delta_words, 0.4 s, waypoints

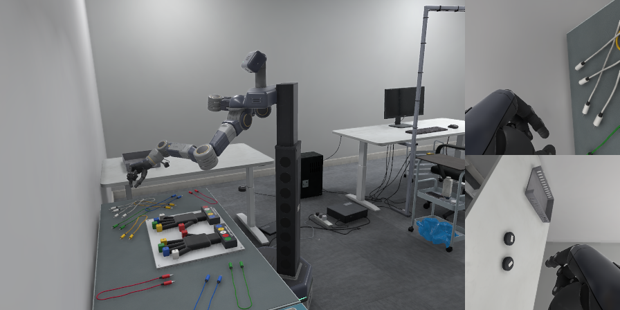R 43 377 2376, 4 77 64, -100 0 6, 72, tips 15 -12 123, 15 106 124, 6 43 74, -10 40 66, -21 39 60. L -509 540 1569, -23 70 -67, 94 0 -33, 2, tips 15 -34 123, 16 -59 124, 6 -43 74, -10 -40 65, -21 -39 59. Base. Camera 1451, -1 25 97, 100 4 0

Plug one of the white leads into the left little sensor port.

R right 0 close 1t500500500i500500500m500500500r500500500l500499500 L left 37 down 84 tipnear 9 ccw 1 tipleft 3 open 9t499506501i498494502m500500501r500500500l500500500 B500500500
